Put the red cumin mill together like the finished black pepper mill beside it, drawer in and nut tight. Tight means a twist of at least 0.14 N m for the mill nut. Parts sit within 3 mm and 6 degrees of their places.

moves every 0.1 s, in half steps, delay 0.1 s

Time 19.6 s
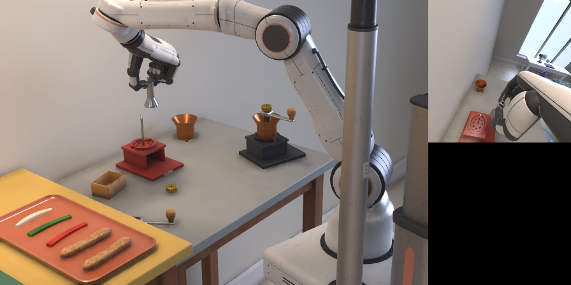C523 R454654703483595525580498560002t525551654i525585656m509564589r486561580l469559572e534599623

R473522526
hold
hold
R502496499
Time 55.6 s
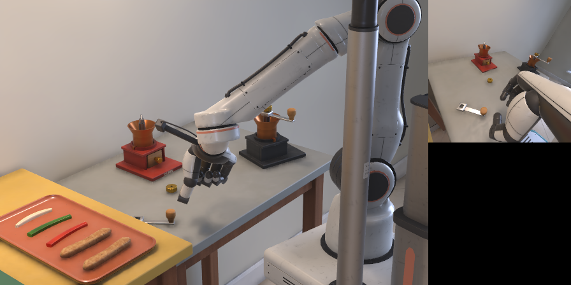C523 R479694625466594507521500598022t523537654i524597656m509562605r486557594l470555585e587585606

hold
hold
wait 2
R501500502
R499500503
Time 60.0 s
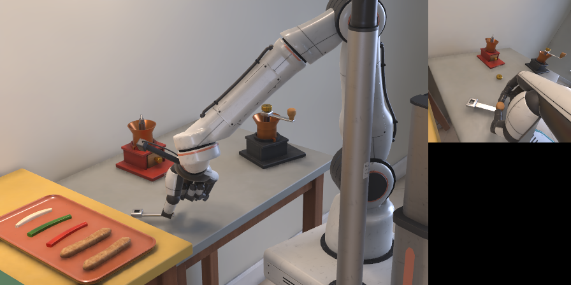C523 R469704629466594507522501597006t524545654i526584657m509562591r486558581l469559574e570585602

R493424535498534497500
R492428540498534497500m500501499r500502499
R490434548500536496500
R489438556500536496500
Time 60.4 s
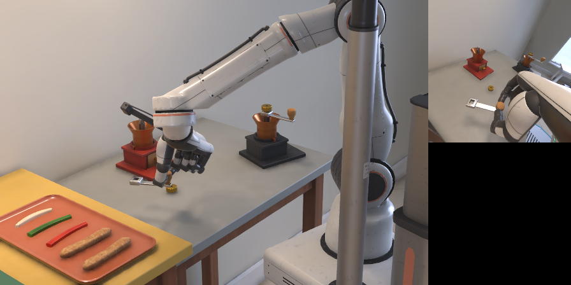C523 R467690635470595512542502591007t524545654i526584657m509564590r486560580l469559572e570585603

R488444561501536497500
R488448566502536499500
R488452568502536499500
R487456571502536499500
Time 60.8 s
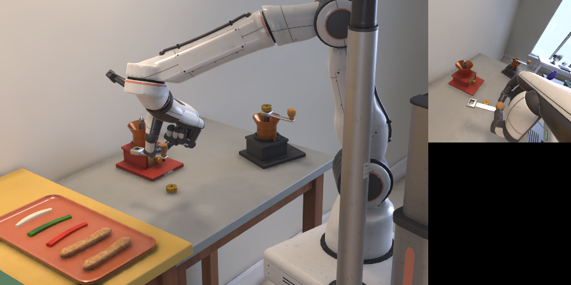C523 R465675650477595520567501574007t524545654i526584657m509564589r486560580l469559572e561586604

R487464571504534500500
R486468577504536500500
R485474579505536501500
R485482579504534502500
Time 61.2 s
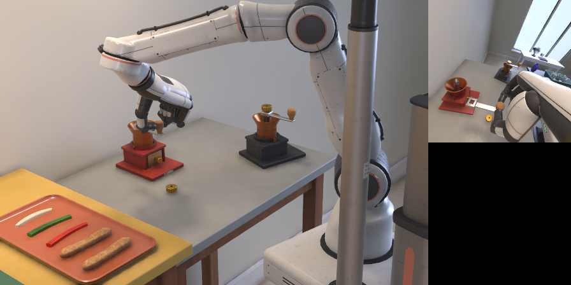C523 R463668664483595525583500556007t524545654i526584657m509564589r486560580l469559572e549590608

R486492581507534503500
R488500580507532503500
R488512576504522502500
R490518565
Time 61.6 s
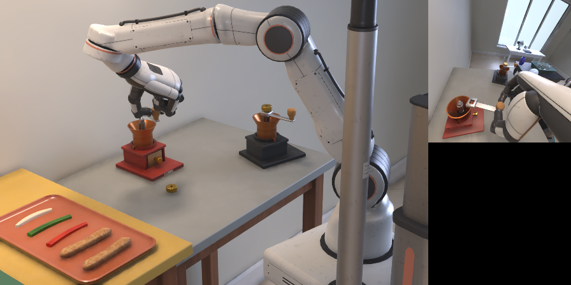C523 R459666684489594532595500531007t524545654i526584657m509564589r486560580l469559572e535597616

R497514537503502501500
hold
R502498499t502512495r500501499
hold
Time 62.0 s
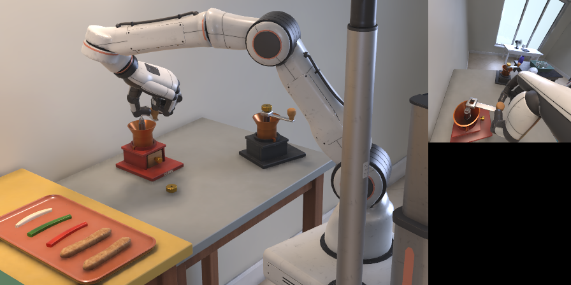C523 R458669691490594533596500529007t524545654i526584657m509564589r486560580l469559572e531600621

hold
R502498499
R502496499501500502500
R502496496
hold
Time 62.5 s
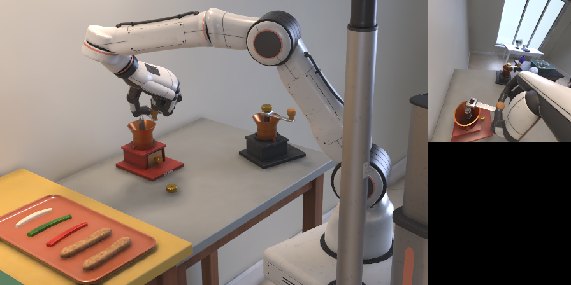C523 R458669691489594534596500529007t525545654i526584657m509564589r486561579l469559572e531600620

hold
R503498501
hold
R499500503
R491502508500502504500
R487508510
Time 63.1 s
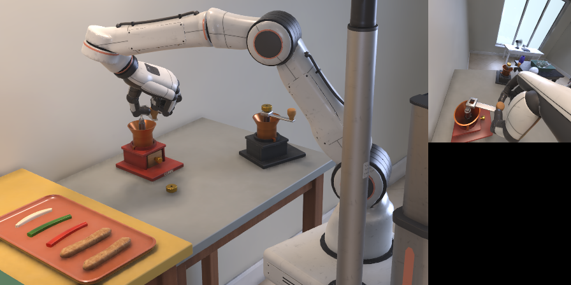C523 R458669691489594534596500529007t525545654i526584657m509564589r486561579l469559572e531600620

R493512507500500504500
R497516502
R502520499
R503520498
